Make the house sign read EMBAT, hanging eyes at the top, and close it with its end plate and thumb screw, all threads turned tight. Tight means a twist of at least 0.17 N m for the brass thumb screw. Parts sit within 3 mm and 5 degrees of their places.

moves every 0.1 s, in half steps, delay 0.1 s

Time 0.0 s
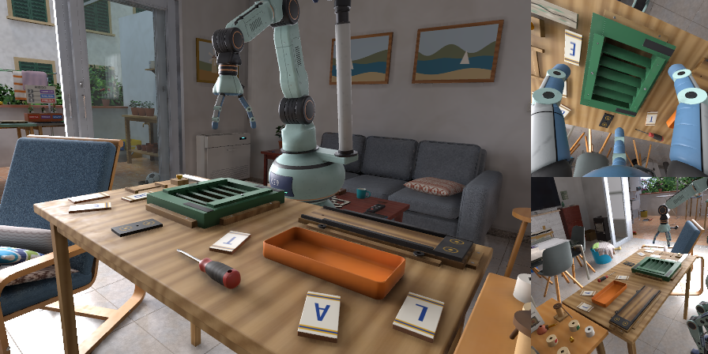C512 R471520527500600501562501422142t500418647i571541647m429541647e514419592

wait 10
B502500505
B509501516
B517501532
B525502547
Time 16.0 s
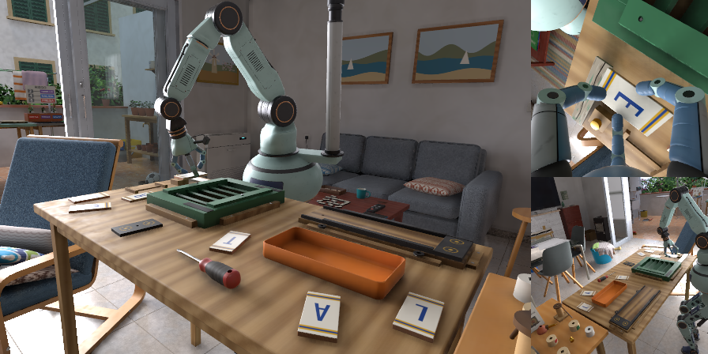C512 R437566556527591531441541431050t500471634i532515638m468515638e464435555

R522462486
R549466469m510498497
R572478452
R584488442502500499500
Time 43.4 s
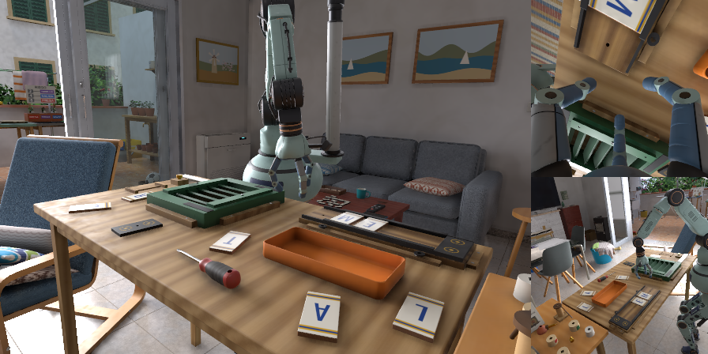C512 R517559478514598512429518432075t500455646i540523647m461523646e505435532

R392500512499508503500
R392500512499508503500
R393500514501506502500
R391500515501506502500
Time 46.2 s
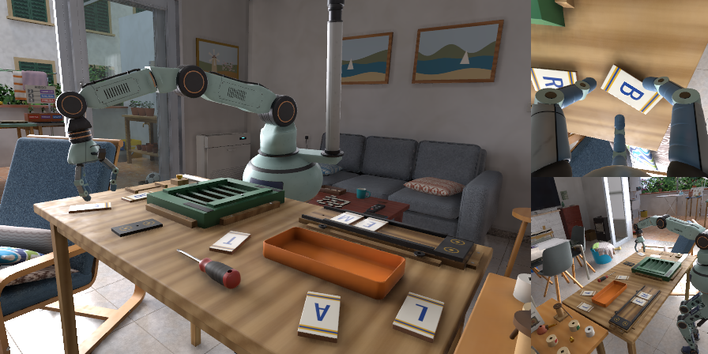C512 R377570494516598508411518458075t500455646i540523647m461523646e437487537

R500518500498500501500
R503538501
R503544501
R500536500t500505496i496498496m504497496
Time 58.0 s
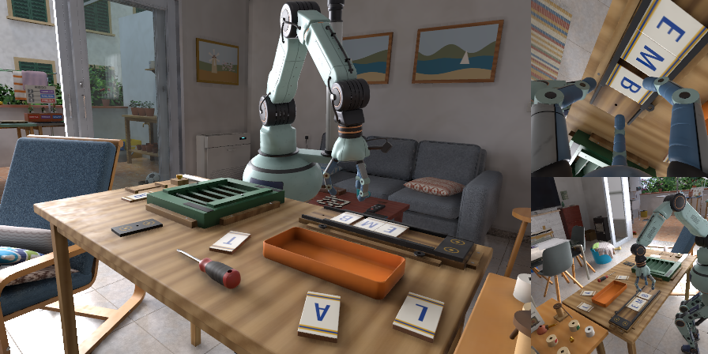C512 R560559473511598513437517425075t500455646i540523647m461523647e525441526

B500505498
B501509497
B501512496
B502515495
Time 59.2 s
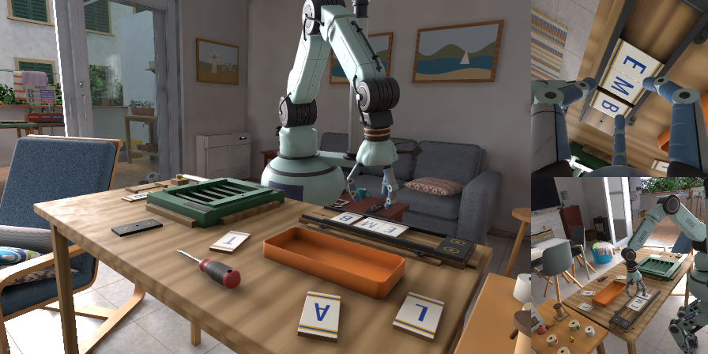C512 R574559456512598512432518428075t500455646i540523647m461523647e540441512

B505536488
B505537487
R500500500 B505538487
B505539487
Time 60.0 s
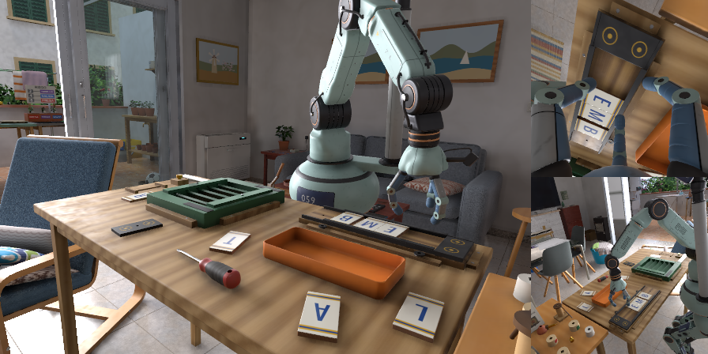C512 R590559432513598511427517434075t500455646i540523647m461523647e561441490

B504535489
B504534489
B504532489
B504530489
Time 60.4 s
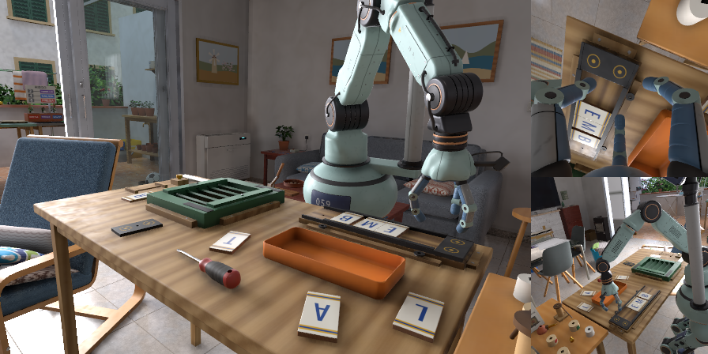C512 R598559420514598511425517437075t500455646i540523647m461523647e571441479

B504528490
B503525492
B503522493
B502519494
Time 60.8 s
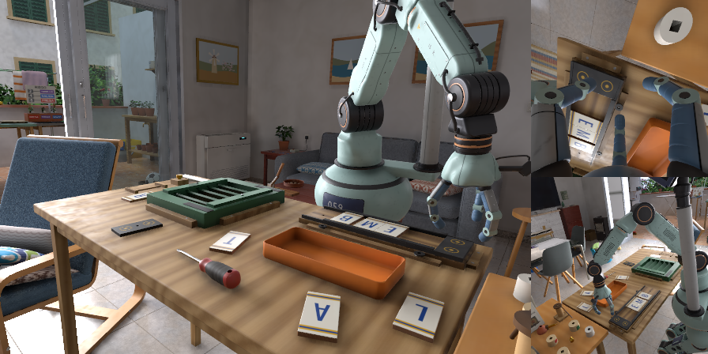C512 R603559411514598511423517439075t500455646i540523647m461523647e578441470

B502516494
B502513495
B501509497
B500506498
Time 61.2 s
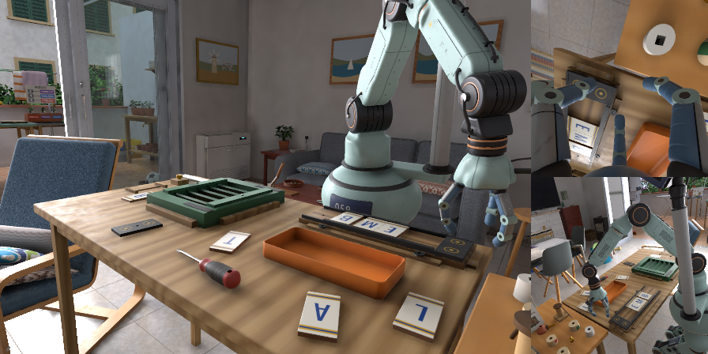C512 R606559405514598511422518440075t500455646i540523647m461523647e583441464

hold
hold
hold
hold
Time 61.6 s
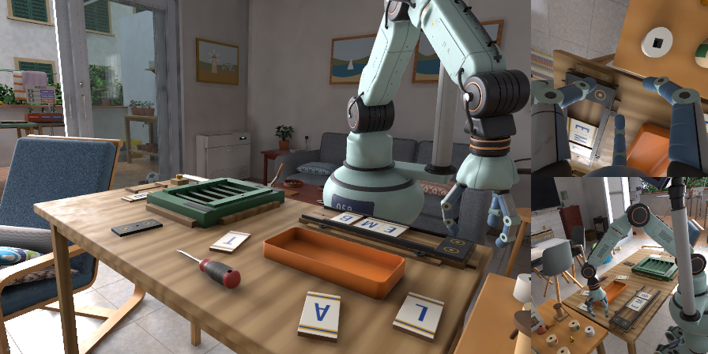C512 R606559405514598510422517440075t500455646i540523647m461523647e583441464

hold
R479500492500494500500
R453500482500488500500
R430500471500484500500
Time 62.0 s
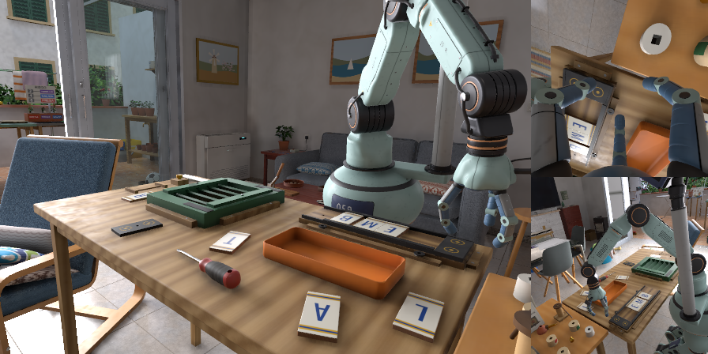C512 R603559404514598511424517438075t500455646i540523647m461523647e583441464

R414500465500478500500
R404500461500476500500
R402500461498476501500
R402500461499476503500
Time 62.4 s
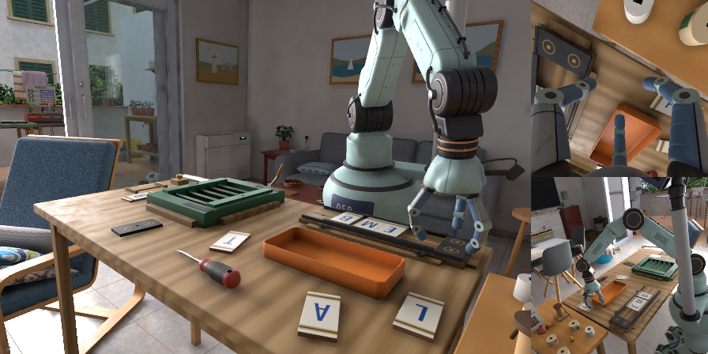C512 R581558395512598513436518425075t500455646i540523647m461523647e574447459

R402500461499474503500
R403502462500474500500
R403500462500476500500
R403500462499476503500
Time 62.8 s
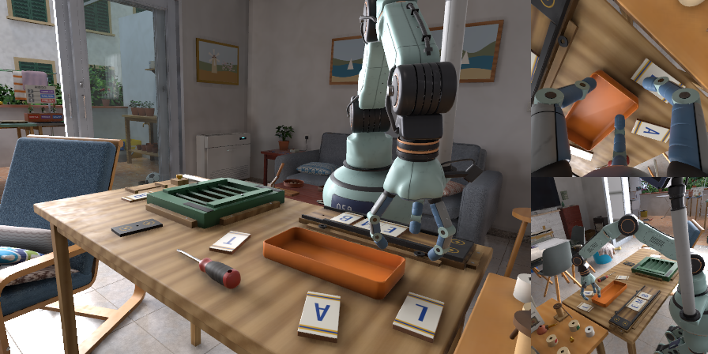C512 R562559387510598515450518415075t500455646i540523647m461523647e567454454

R403500462499476503500
R404502461498476501500
R406506460498476501500
R412524466498480501500
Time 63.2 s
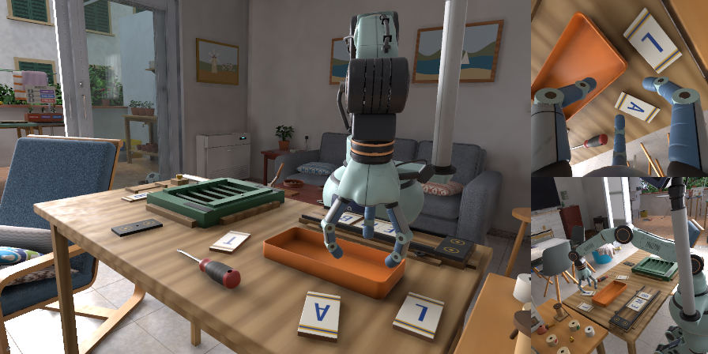C512 R541559378506598516467518407075t500455646i540523647m461523647e559466449

R424544470499484503500
R449550480
R476544489
R491526494498500501500
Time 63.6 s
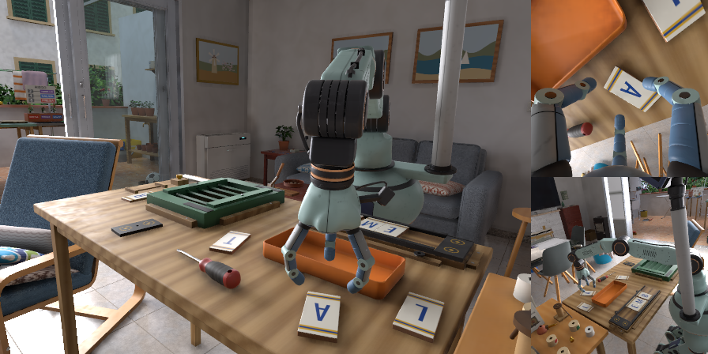C512 R527568373504598517475518405075t500455646i540523647m461523647e552486443

hold
hold
R500500500500500500500
hold
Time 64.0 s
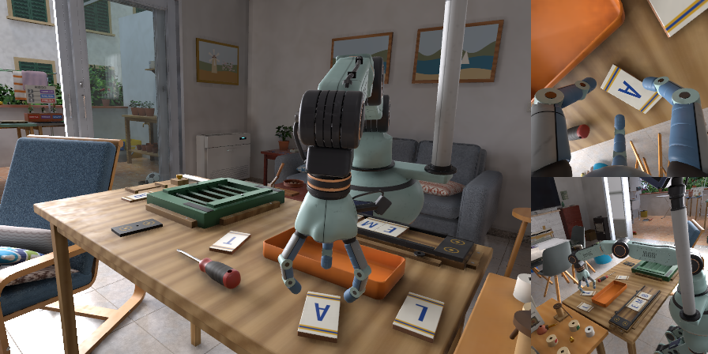C512 R526570372504599517476517405075t500455646i540523647m461523647e551490443

hold
R503518501
R504536502
R503542501500502500500
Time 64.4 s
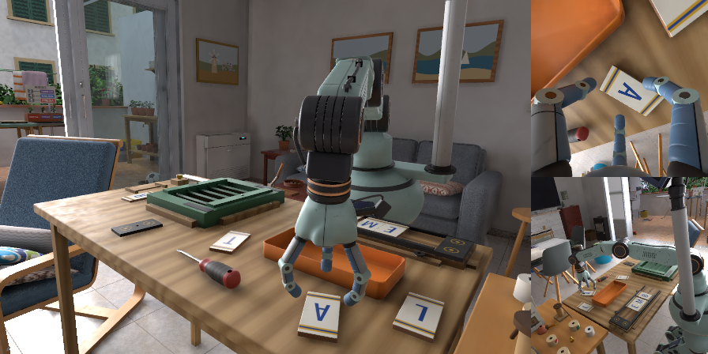C512 R527574373504598517476517405075t500455646i540523647m461523647e551492442

R500536500t500505497i495498496m504497496
R500524500
R500510500t500506494i495497494m505497494
R500508500t500504494i496497494m504498494
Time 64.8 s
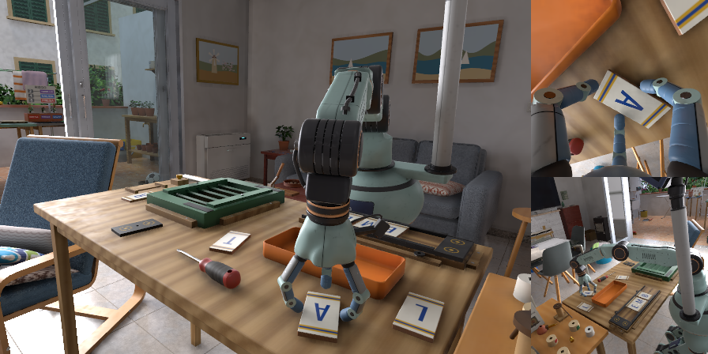C512 R527579373504598517475517405065t500459644i535521643m465520643e551494442

R500510500t500504494i496498494m504498494
R500510500t500504495i496498494m499500500
R500510500i500501500m499501502
R500510500
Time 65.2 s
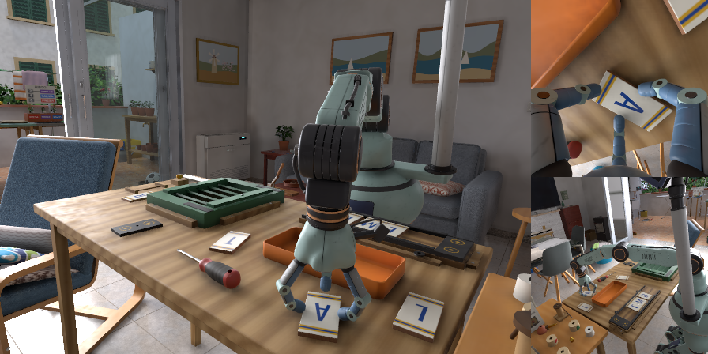C512 R527581373504599517475517405057t500465636i532518637m466518639e551495442

R500512500t500501498
Rt500502498i500501502
Rt500503498
hold
hold
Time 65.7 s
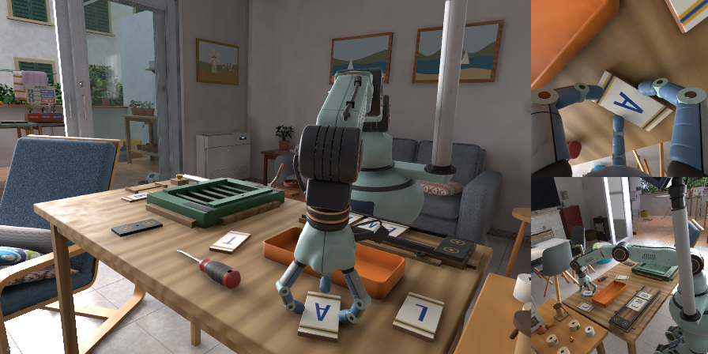C512 R526581372504599516475516405055t500469633i533518638m466517639e551496442

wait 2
Rt500498503i495498499m505499499
R501510502t500500503i492496498m508497498
R501502502t500503501i489495497m511496497
R502492503
R502484503t500501500i493499499m507499499
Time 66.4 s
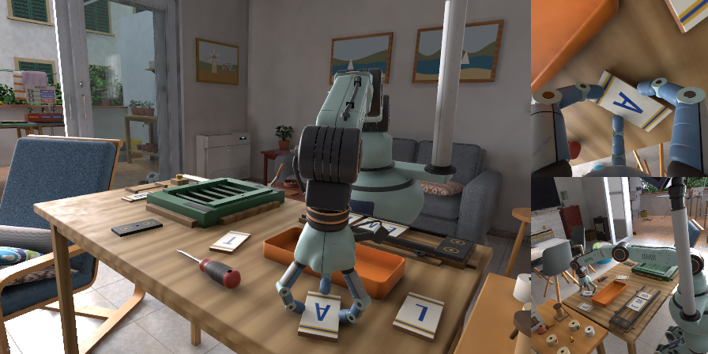C512 R526581372504599516475517405053t500469636i532516638m467516638e551496442

R500476500t500499501i493499499
R500466500t500499500i492499498m508499498
R500454500t500501499i491498497m509498497
R500434500t500502499i491497497m510497497
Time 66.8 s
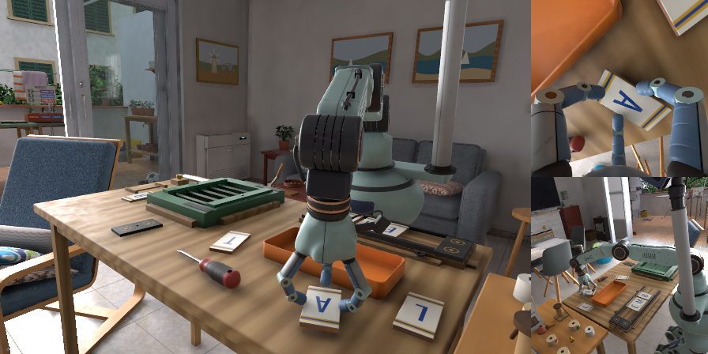C512 R527575373504599517475517405052t500470635i532516638m468516638e551491443

R500424500i490497497
R500432500
R501452502
R501478502
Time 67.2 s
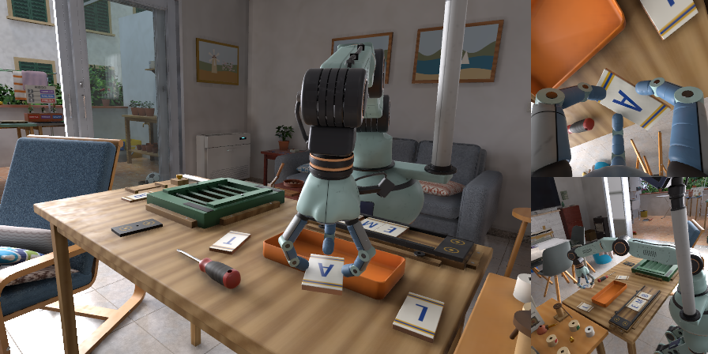C512 R527562373504599516475517405050t500471635i532515638m468515638e552485444

R500492500
hold
hold
hold
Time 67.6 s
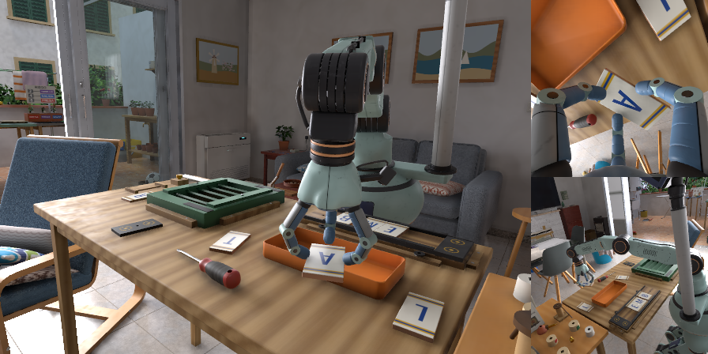C512 R527558373504598517475517405050t500471635i532515638m468515638e552484444

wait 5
B500498500
B500495500
R498500501 B499490501
B499484501
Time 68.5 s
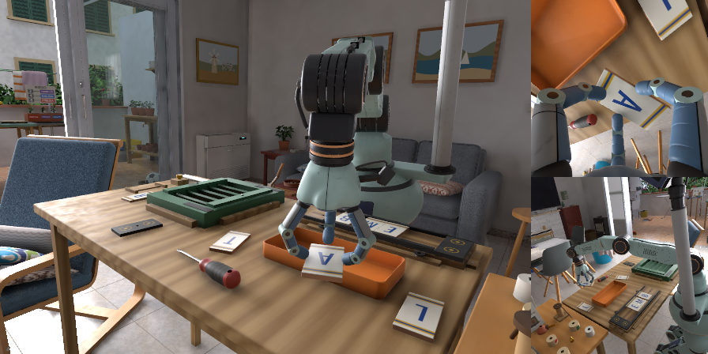C512 R526559373504598517475517405050t500471635i532515638m468515638e551484445

B498478501
B498474502
B498470502
B498468502
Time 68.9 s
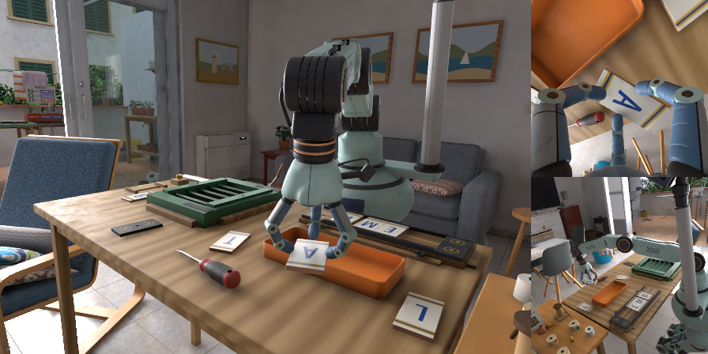C512 R519559381504598517475517405050t500471635i532515638m468515638e543484453

B498466502
B497465502
B497465502
B498465502
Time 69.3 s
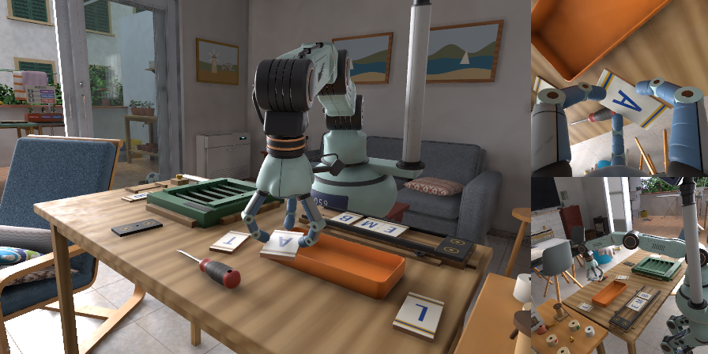C512 R510559389504598517476517405050t500471635i532515638m468515638e535484461

B498467502
B498469502
B498472502
B498476501
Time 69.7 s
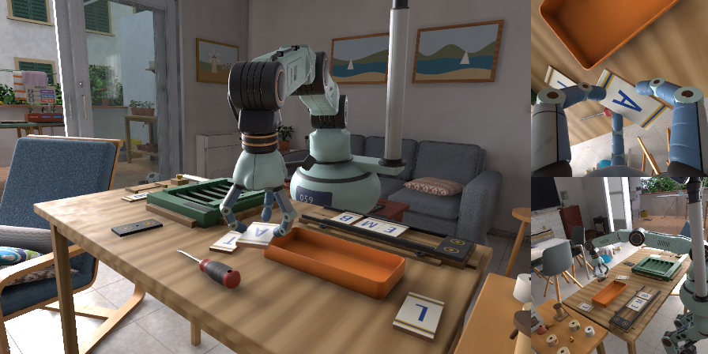C512 R500559399504598517476517404050t500471635i532515638m468515638e525484471

B498481501
B499487501
B500492501
hold
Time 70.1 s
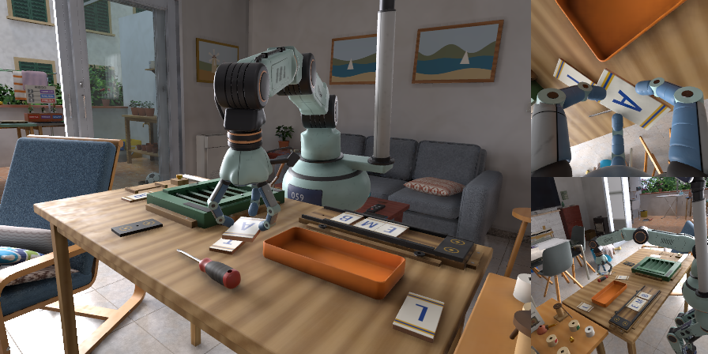C512 R494559405504599517477517404050t500471635i532515638m468515638e518484477

hold
hold
hold
hold
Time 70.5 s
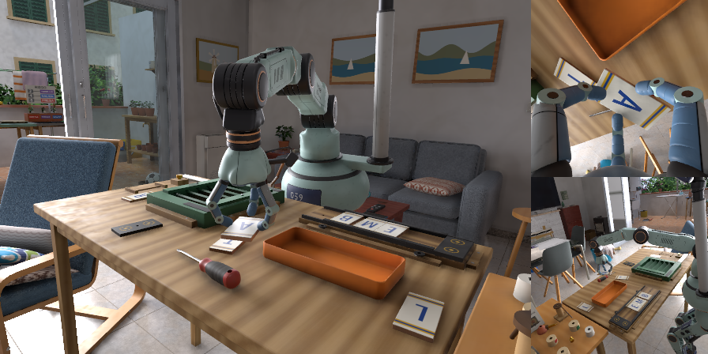C512 R494559405504598517477517404050t500471635i532515638m468515638e518484477

hold
hold
R513500517500504500500
R527500539502508499500
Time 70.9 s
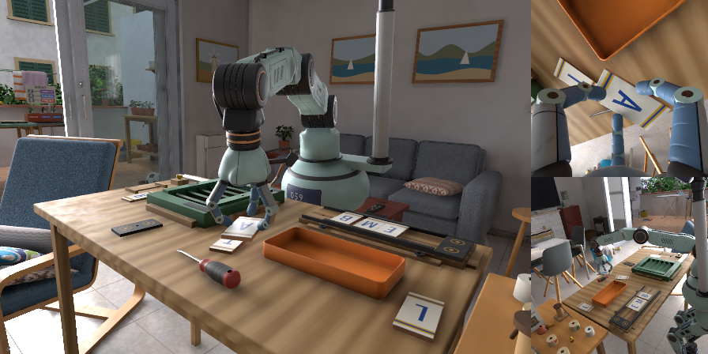C512 R494559405504598517477517404050t500471635i532515638m468515638e518484477

R541498564502510499500
R550498579503514501500
R557498587504516500500
R559500588505514497500
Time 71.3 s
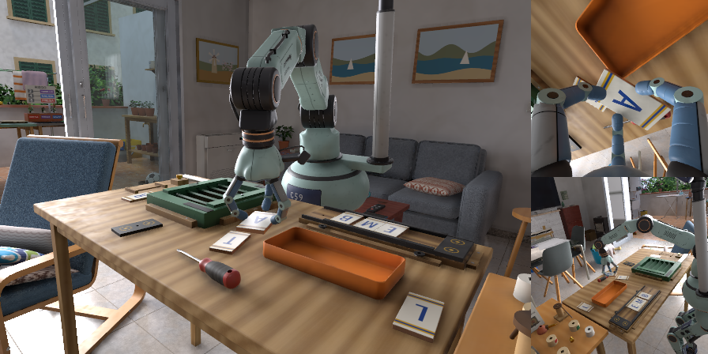C512 R504559420505598518468518407050t500471635i532515638m468515638e522459487

R557500587505514497500
R557500587503516498500
R557500587503516498500
R557500587505516497500
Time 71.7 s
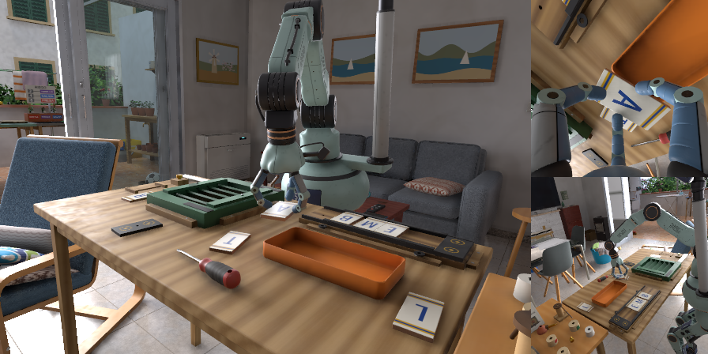C512 R515559437508598519459520411050t500471635i532515638m468515638e525447495

R556500588505516497500
R556500588505514497500
R556500585505514497500
R556500585503516498500
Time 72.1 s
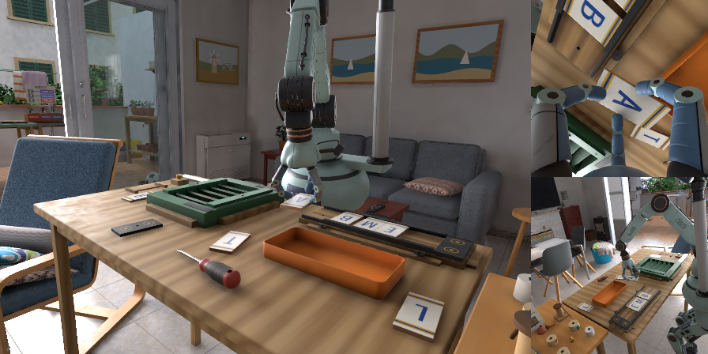C512 R527559457512597520449523417050t500471635i532514638m468515638e530436506

R556500585503516498500
R556506585505514497500
R549528573503512498500
R540550560502508499500
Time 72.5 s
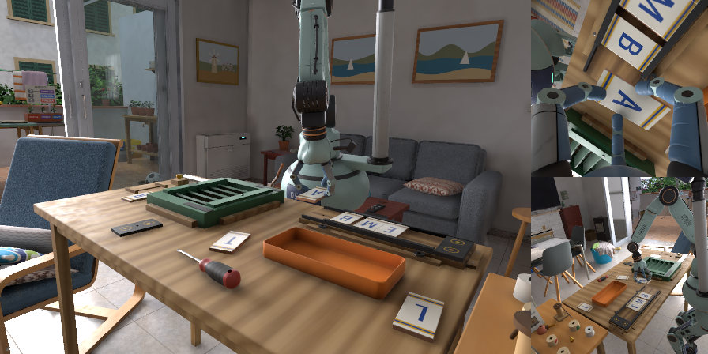C512 R540559476516597521440526424050t500471635i532514638m468515638e534429515

R526554541502504499500
R513544520
R504526507
hold
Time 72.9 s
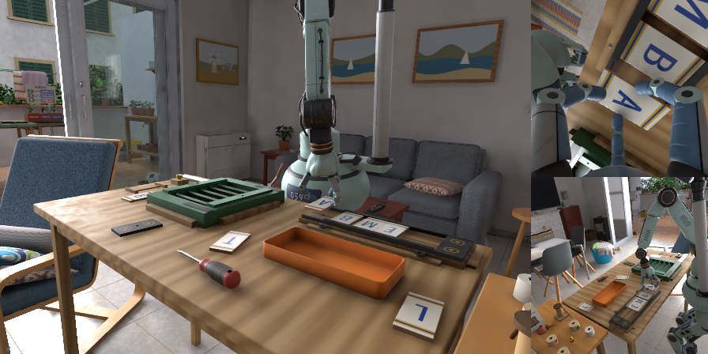C512 R546570485517596521437527427050t500471635i532514638m468515638e534431511

hold
hold
hold
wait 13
R499504498
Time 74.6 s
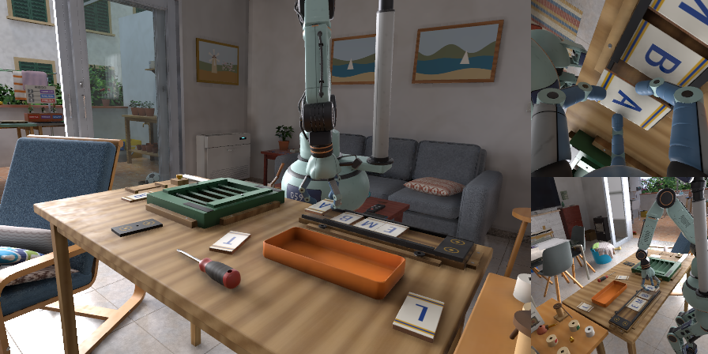C512 R546571486517596521437527427050t500471635i532514638m468515638e534432510

R497510499498502501500
R497512499
R499512498
R499508498
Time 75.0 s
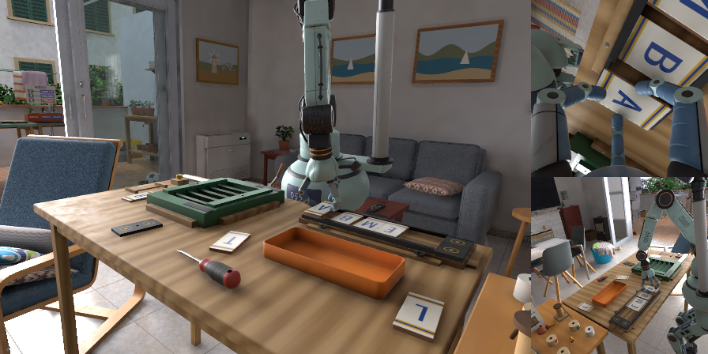C512 R546573485517597520437526427050t500471635i532514638m468515638e534433509

R498504497499500503500
R497504499496500505500
R500508500494500506500
R503510501493500507500
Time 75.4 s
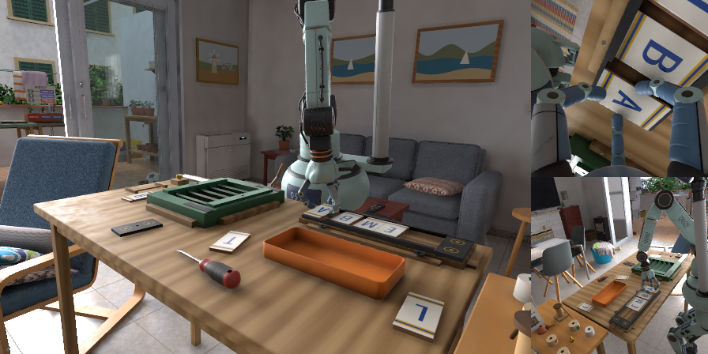C512 R545575485515597518436524427050t500471635i532514638m468515638e534433508

R505510497493500504500
R510506494
R516502488
R524500478
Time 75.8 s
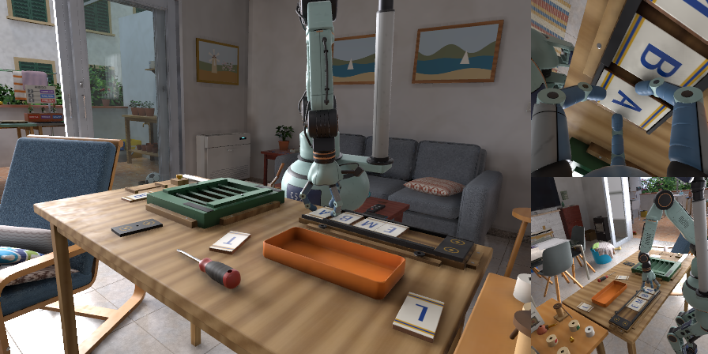C512 R547576484512598515436519426050t500471635i531514638m468514638e535434507

R532500472
R537500469
R538500466
R536500468
